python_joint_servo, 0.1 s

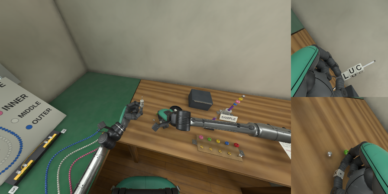R joints 67 53 -92 123 24 -60 69, 430 -93 768, 1 0 -100, 95 31 1, 3, tips 18 33 107, 18 58 108, 7 43 66, -10 41 59, -21 40 54. L joints -11 8 -14 111 112 -23 -10, 452 12 892, 26 -95 19, -97 -26 1, 0, tips 17 -37 106, 19 -56 108, 7 -44 67, -10 -42 60, -22 -41 54. Torso joints 229. Base. Head 0 38. Camera 147 0 1281, 69 0 -72, 0 -100 0
right.servo_j([1.169, 0.931, -1.606, 2.153, 0.414, -1.054, 1.200])
right.gripper.move(0.003)
right.move_thumb(0.018, 0.033, 0.107)
right.move_index(0.018, 0.058, 0.108)
right.move_middle(0.007, 0.043, 0.066)
right.move_ring(-0.010, 0.041, 0.059)
right.move_little(-0.021, 0.040, 0.054)
left.servo_j([-0.184, 0.140, -0.242, 1.945, 1.959, -0.397, -0.183])
left.gripper.move(0.000)
left.move_thumb(0.017, -0.037, 0.106)
left.move_index(0.019, -0.056, 0.108)
left.move_middle(0.007, -0.044, 0.067)
left.move_ring(-0.010, -0.042, 0.060)
left.move_little(-0.022, -0.041, 0.054)
torso.move(0.229)
base.move(0.000, 0.000, 0.000)
head.move(0.001, 0.663)

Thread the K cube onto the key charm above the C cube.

right.servo_j([1.215, 0.953, -1.576, 2.199, 0.498, -1.075, 1.141])
right.gripper.move(0.000)
right.move_thumb(0.018, 0.036, 0.105)
right.move_index(0.019, 0.054, 0.106)
right.move_middle(0.007, 0.044, 0.066)
right.move_ring(-0.010, 0.042, 0.058)
right.move_little(-0.021, 0.041, 0.053)
left.move_thumb(0.018, -0.040, 0.104)
left.move_index(0.019, -0.053, 0.107)
left.move_middle(0.007, -0.044, 0.066)
